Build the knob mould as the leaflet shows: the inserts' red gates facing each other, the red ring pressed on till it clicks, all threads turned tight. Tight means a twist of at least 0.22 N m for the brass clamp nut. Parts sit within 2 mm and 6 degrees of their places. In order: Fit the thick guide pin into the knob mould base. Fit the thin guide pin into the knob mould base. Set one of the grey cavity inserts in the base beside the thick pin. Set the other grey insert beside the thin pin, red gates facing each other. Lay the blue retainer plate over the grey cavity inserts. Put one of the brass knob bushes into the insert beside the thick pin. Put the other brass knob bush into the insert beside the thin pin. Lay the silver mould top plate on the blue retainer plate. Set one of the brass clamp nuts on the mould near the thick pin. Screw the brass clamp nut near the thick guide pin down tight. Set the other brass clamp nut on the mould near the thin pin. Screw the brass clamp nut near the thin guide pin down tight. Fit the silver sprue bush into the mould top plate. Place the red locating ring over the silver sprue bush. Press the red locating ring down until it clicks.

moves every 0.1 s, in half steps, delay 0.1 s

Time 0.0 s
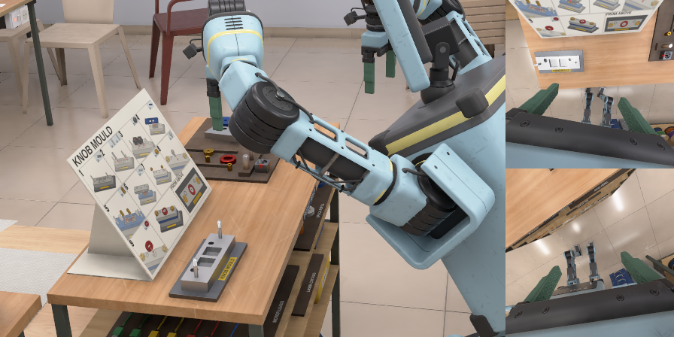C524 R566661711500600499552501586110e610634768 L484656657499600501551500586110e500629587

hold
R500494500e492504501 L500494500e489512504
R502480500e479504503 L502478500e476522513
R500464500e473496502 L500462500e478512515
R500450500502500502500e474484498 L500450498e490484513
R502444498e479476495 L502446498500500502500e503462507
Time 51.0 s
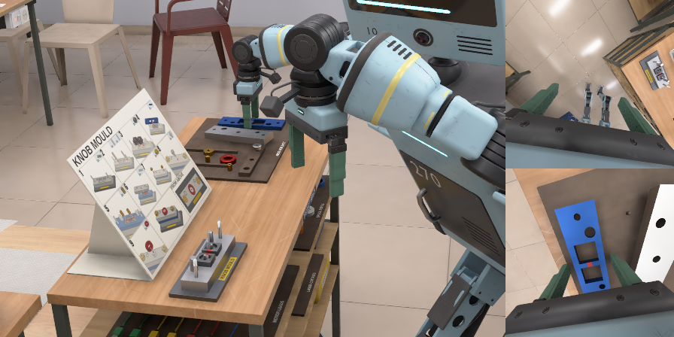C524 R490724821500600500474500403065e550656775 L520638544499600500456500590110e584619519

R500502500500500500460
R500500500500500500490
R500498500500502500490
R500482500500500500490
R502460500
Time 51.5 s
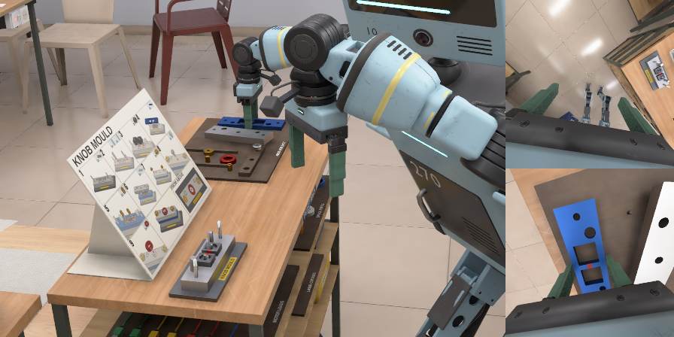C524 R490724821500600500474500403056e550656775 L520638544499600500456500590110e584619519

R501434494500500500500
R500418486
R499426467500490500500
R499444449500476500500
R497466439500458500500
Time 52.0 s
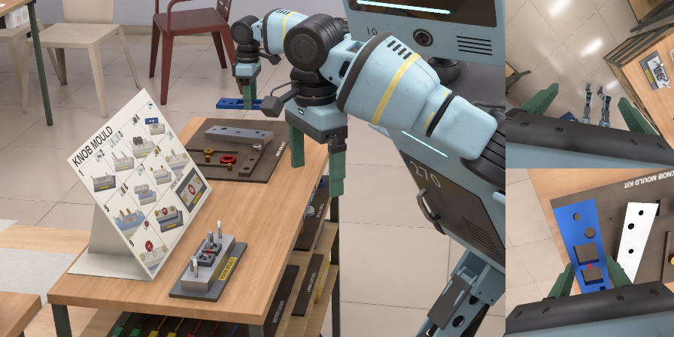C524 R489706814500600501482501402056e556651776 L520638544499600500456500590110e584619519

R497482437500442500500
R495494422500432500500
R494498406500430500500e524502504
R495498400498432500500e518506503
R495498398498432500500e510504501
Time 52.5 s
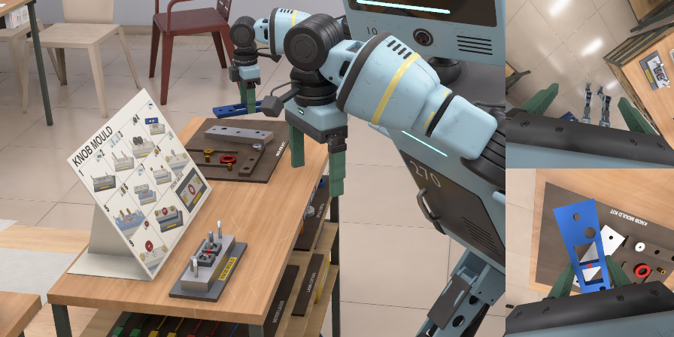C524 R488704792500600501541501409056e563651777 L520638544499600500456500590110e584619519

R495500400498432498500e500504500
R495498398498430500500
R495498398498430500500
R495498400500432500500
R493498400500432500500
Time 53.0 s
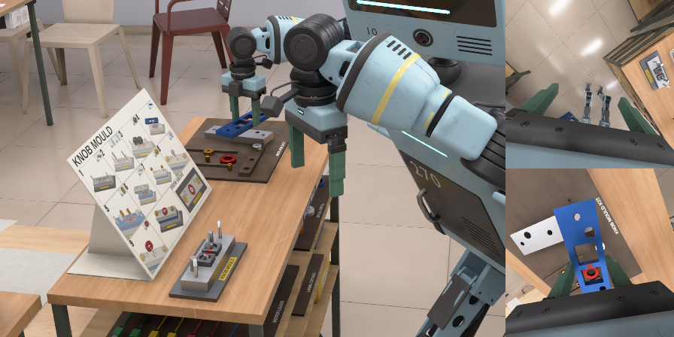C524 R486704766500600501588500452056e562651777 L520638544499600500456500590110e584619519

R495498400498432500500
R495498400498432500500e464514497
R495500400500432500500
R492498402500432500500
R492500402500432498500
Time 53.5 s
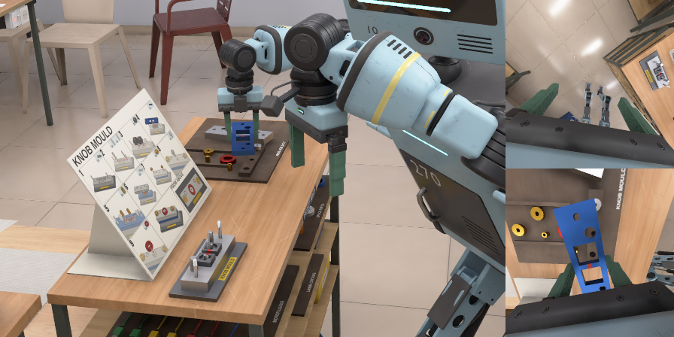C524 R484704739500600501599500515056e551653775 L520638544499600500456500590110e584619519

R490498402498432500500
R490498402498432500500
R488498401500432500500
R488498401500432500500
R486498401500432500500
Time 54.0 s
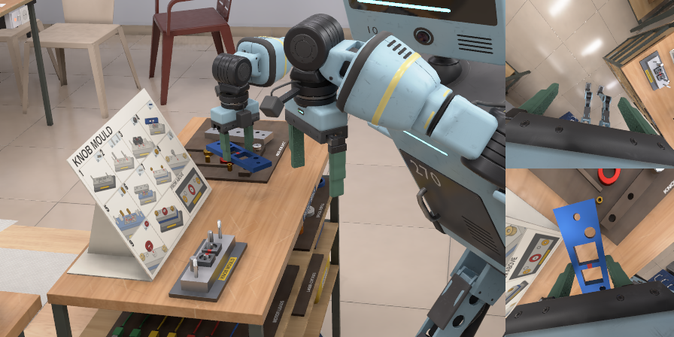C524 R481704712500600501570499571056e532656768 L520638544499600500456500590110e584619519

R486498401498432500500
R484498401498432500500
R484498403500432500500
R484498401500432500500
R484498401500432502500e430508427
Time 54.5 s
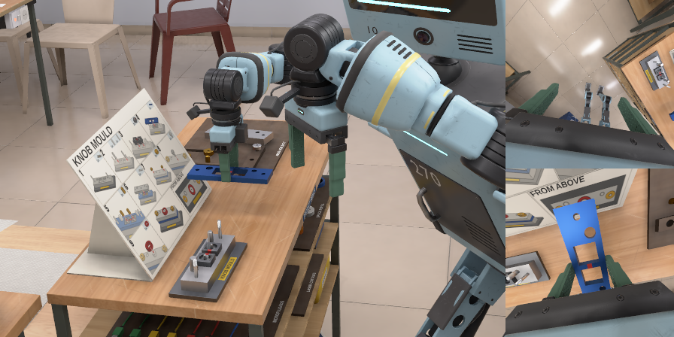C524 R477704685501600501513499599056e510661752 L520638544499600500456500590110e584619519

R484498401498432502500e435504422
R484498403498432500500e441506420
R484498403500432500500e446506415
R484498403500432502500e452504412
R484498401498432502500e459502411
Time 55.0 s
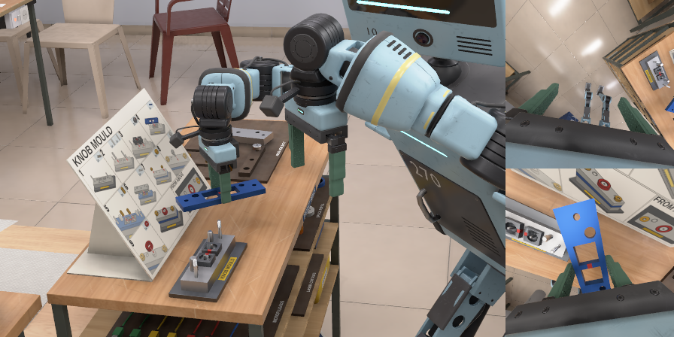C524 R472704658500600501451499587056e495663730 L520638544499600500456500590110e584619519

R484498401498432500500e463504406
R484498403500432500500e469498406
R486498405500434502500
R486498415498440502500
R488498430498450500500
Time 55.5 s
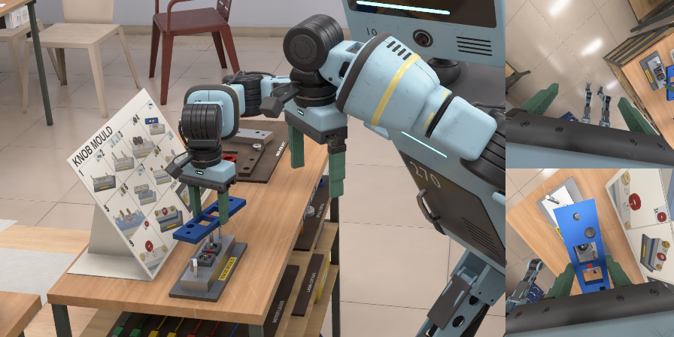C524 R468704633500600500409500542056e487663706 L520638544499600500456500590110e584619519

R493502454500468500500
R495504477500484502500
R499506492
R500506498500498500500
hold
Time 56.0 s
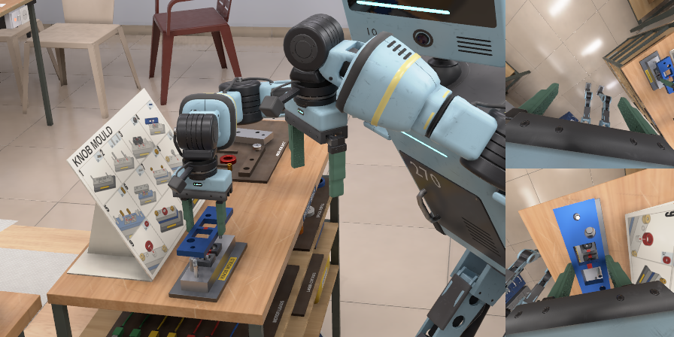C524 R467706626500600500404500527056e487663699 L520638544499600500456500590110e584619519

R500500500
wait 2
R502508500
R502518500
R502526500
R500528500
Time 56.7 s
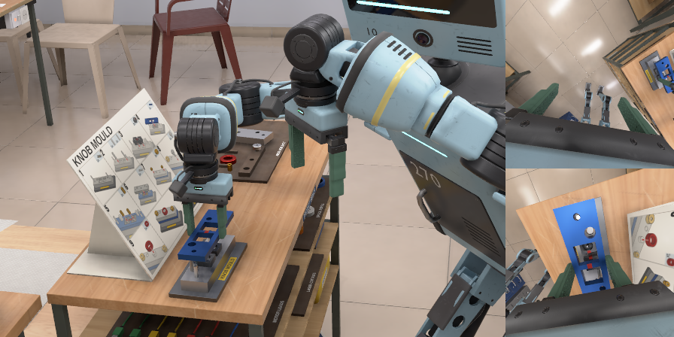C524 R467709626500600500404500527056e487665699 L520638544499600500456500590110e584619519

R500534500
R500538502
R500534500
R500528500e502506502
R500516500
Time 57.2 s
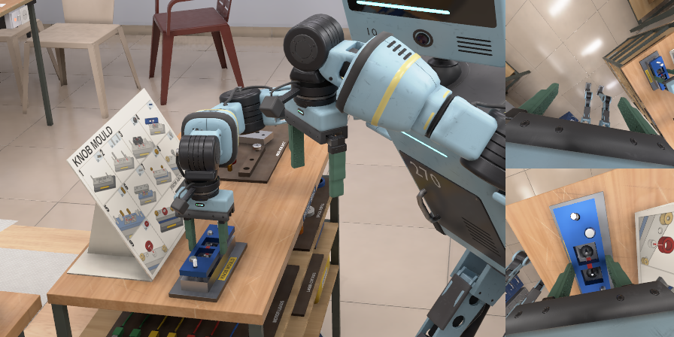C524 R467718626500600500404500527056e487669700 L520638544499600500456500590110e584619519

hold
hold
hold
R500504500500500500512
hold
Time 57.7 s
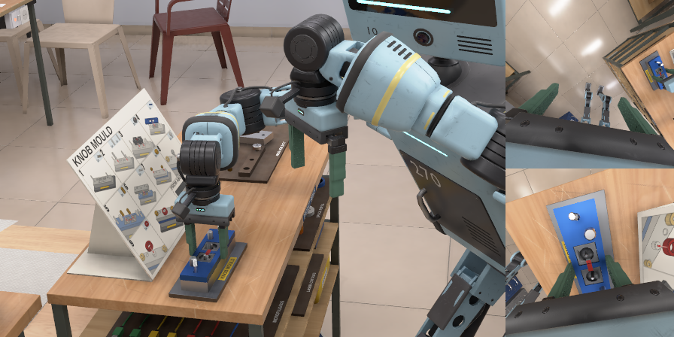C524 R467719626499600501404499527061e487669700 L520638544499600500456500590110e584619519

hold
hold
R500496500
R500482500
R500464502
R501448510
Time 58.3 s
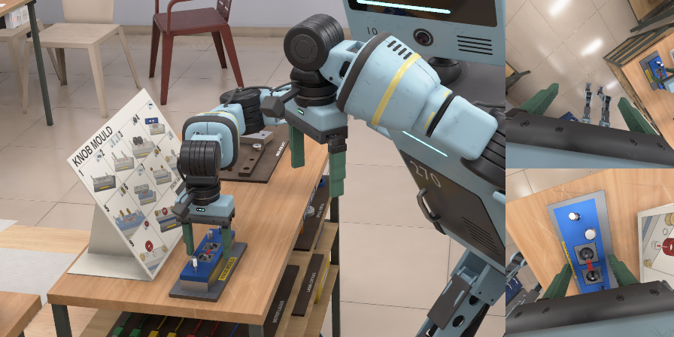C524 R467717626499600501404499527068e487667700 L520638544499600500456500590110e584619519

R500440524500498498462
R499452550
R499474575500500500500
R498490595
R499498603e524496595
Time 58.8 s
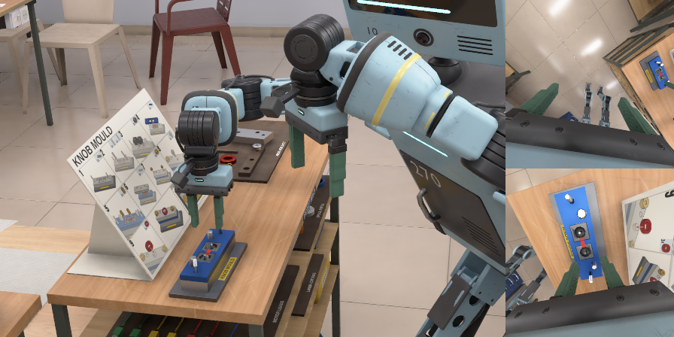C524 R467706639499600500404499527030e489664714 L520638544499600500456500590110e584619519

R500502607e530492595
R498500607
R498500607
R498500607
R499502605
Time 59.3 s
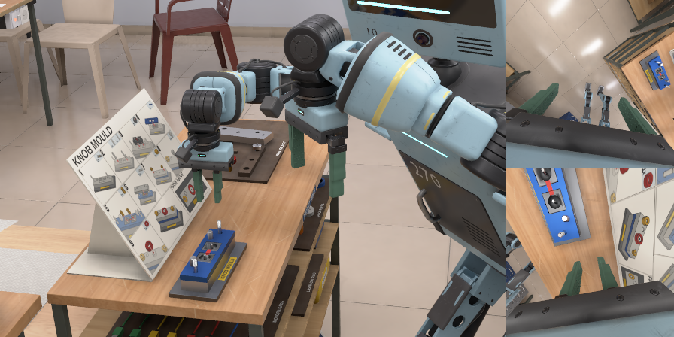C524 R467706668499600500404499527030e500663739 L520638544499600500456500590110e584619519

R499500605
R498500607
R498500607
R498500607
R499500605
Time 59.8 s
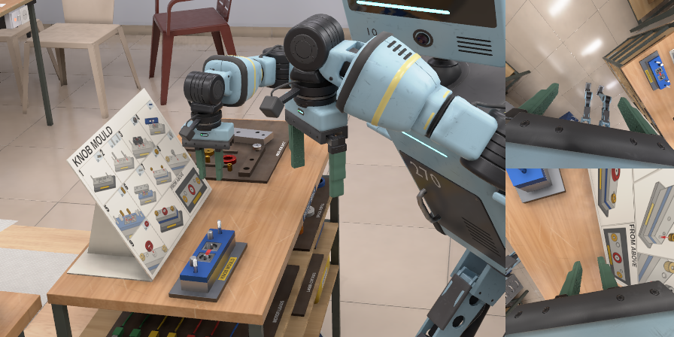C524 R467706697500600500404500526030e516660758 L520638544499600500456500590110e584619519

R496500607
R496502607
R496500607
R492500606
R488500605
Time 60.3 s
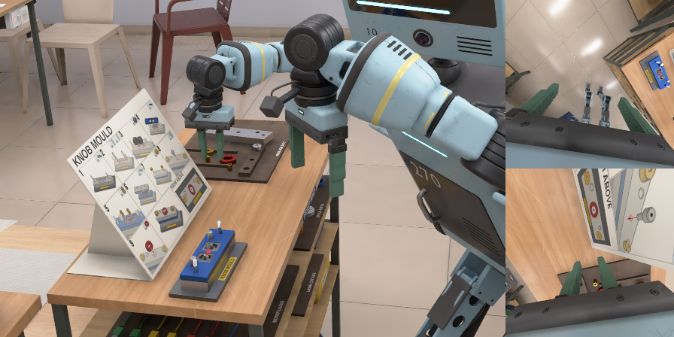C524 R466706726500600500404500527030e531657768 L520638544499600500456500590110e584619519

R484500605
R481500602500502500500
R477504598e509502505
R480520582e503508505
R485536560
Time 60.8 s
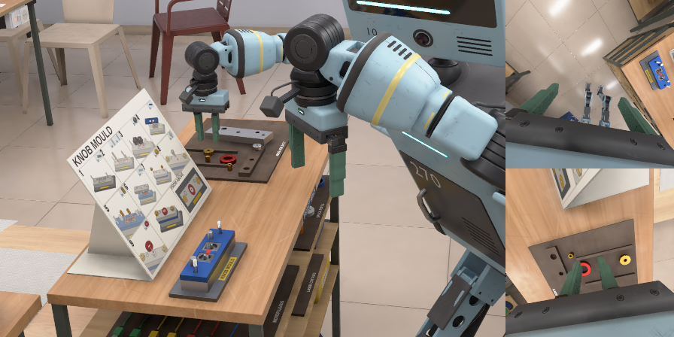C524 R462707753500600500404500527030e536656770 L520638544499600500456500590110e584619519

R491538533
R496534514
R498522502
R500512500
hold
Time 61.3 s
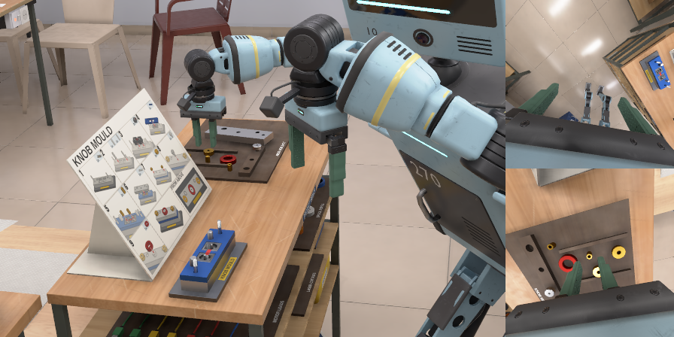C524 R460715759500600500404500527030e536656770 L520638544499600500456500590110e584619519

hold
hold
R500512498
R500522498
R500528498
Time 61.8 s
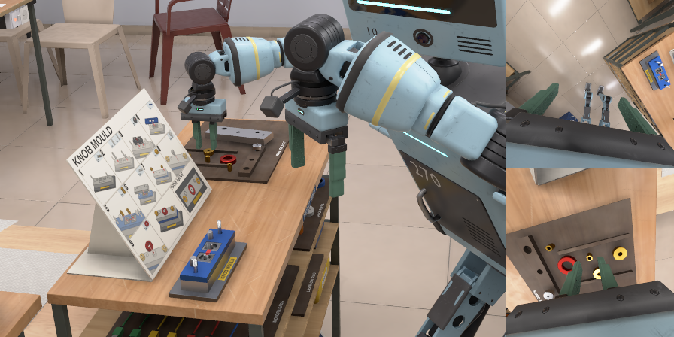C524 R460717759500600501404500527030e536656770 L520638544499600500456500590110e584619519

R500528500
R500526500
R500520500
R500512500
hold
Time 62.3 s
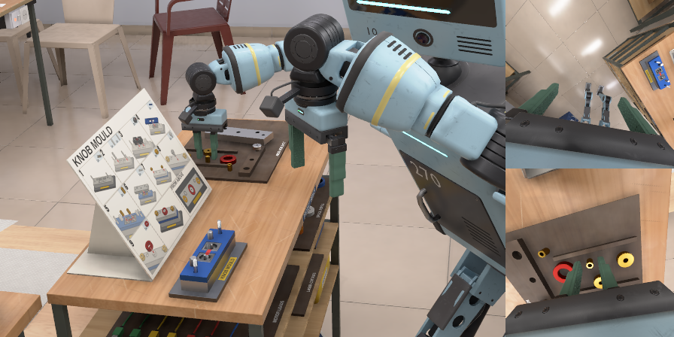C524 R460723759500600501404500527030e535657770 L520638544499600500456500590110e584619519

hold
R500500500500500500470
hold
hold
hold
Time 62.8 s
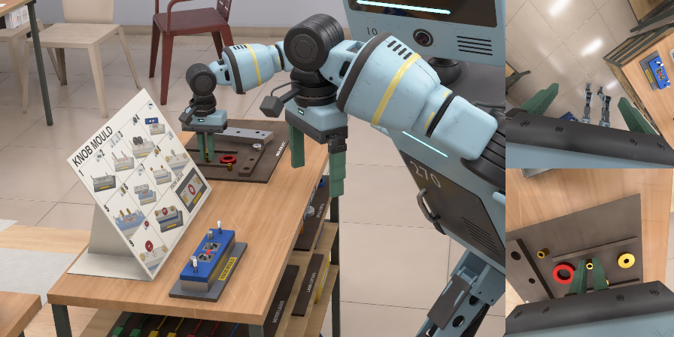C524 R460723759500600501404500527011e535657770 L520638544499600500456500590110e584619519

R500496500
R500482500
R500462500
R501436496
R502420488
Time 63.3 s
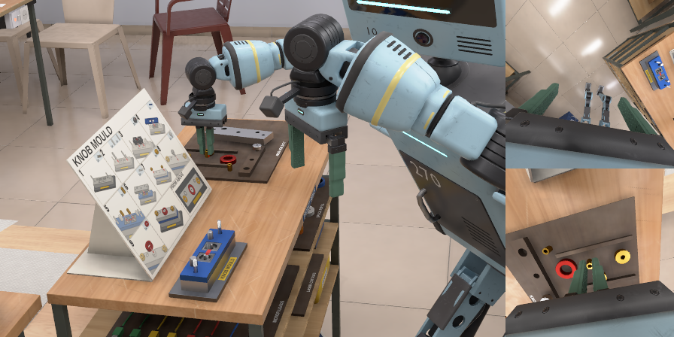C524 R460715759500600501404500527011e536656770 L520638544499600500456500590110e584619519

R506424462
R508438434
R510464408
R511486397
R514498391
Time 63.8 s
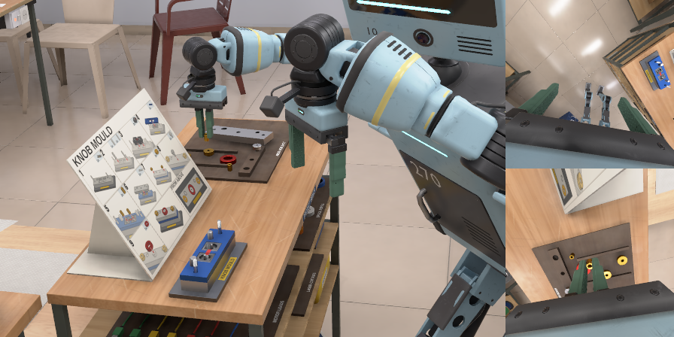C524 R462702740500600501404500527011e533656769 L520638544499600500456500590110e584619519

R514500389
R513500387
R513500389
R512500391
R510500390e443508459
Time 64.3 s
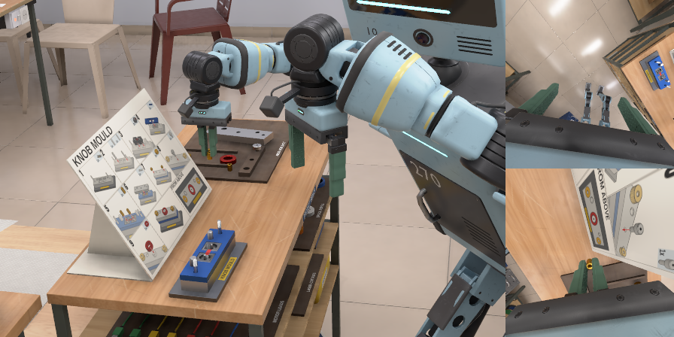C524 R465702710500600501404500527011e521659762 L520638544499600500456500590110e584619519

R509500388e439502450
R507498388e438504442
R506500390
R504500389
R502502389
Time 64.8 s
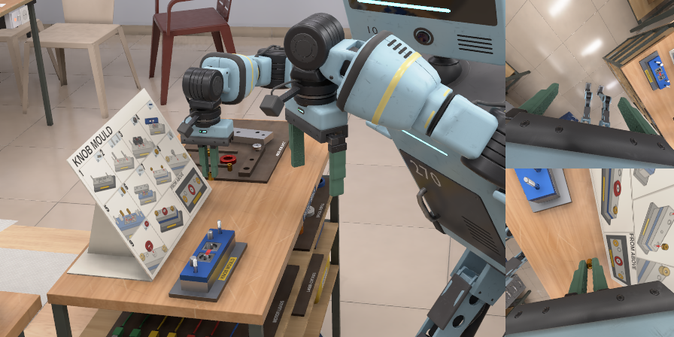C524 R467702680500600500404500527011e504661745 L520638544499600500456500590110e584619519

R500498389
R498500389e448500411
R498500389
R498498389
R496498388
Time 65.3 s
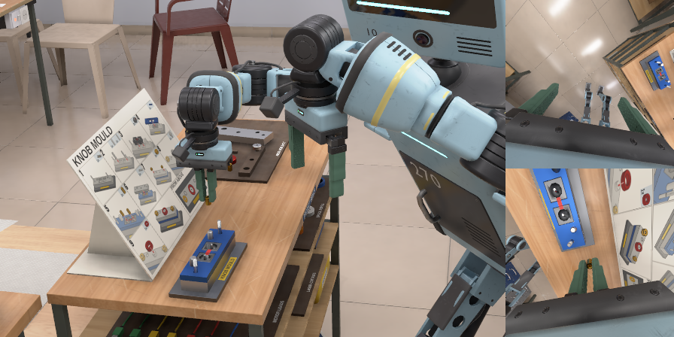C524 R467702650500600500404500527011e491662721 L520638544499600500456500590110e584619519

R496500388
R498502391
R498512405e491498414
R497524425e496504431
R499532455e500510462
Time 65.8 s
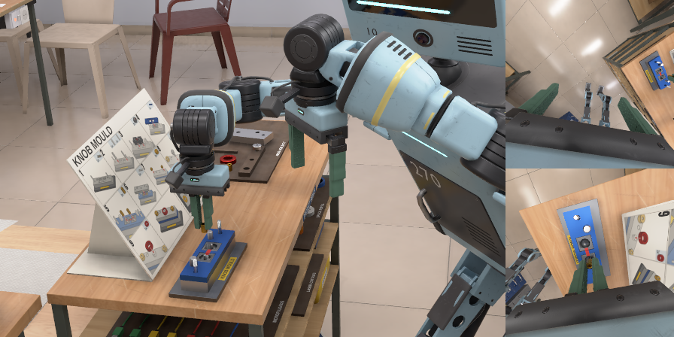C524 R466704623500600500404500527011e487662696 L520638544499600500456500590110e584619519

R499536482
R499524496
R500514498
hold
hold
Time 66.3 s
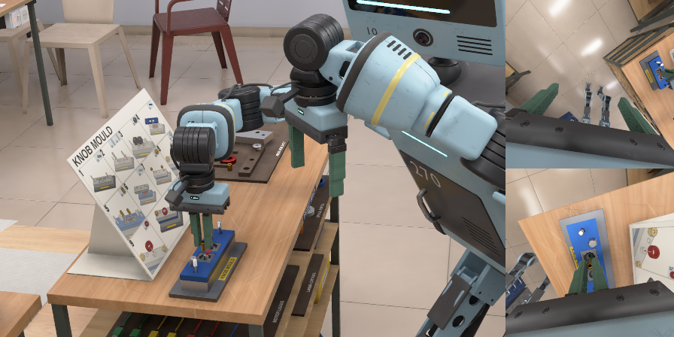C524 R466710620500600500404500527011e487665694 L520638544499600500456500590110e584619519

R500500502
hold
hold
hold
R500508500
R502516500
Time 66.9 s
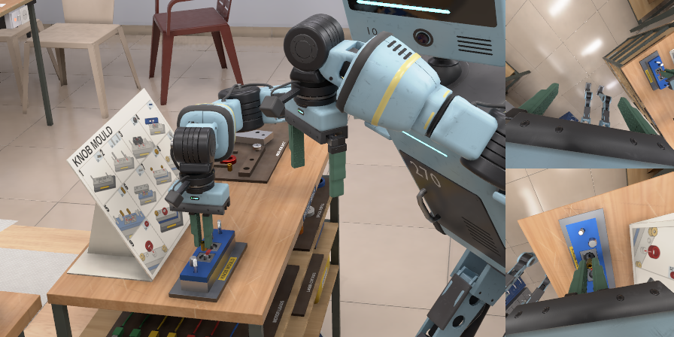C524 R466710621500600500404500527011e487665694 L520638544499600500456500590110e584619519

R502522500
R500522500
R500522500
R500520500
R500514500
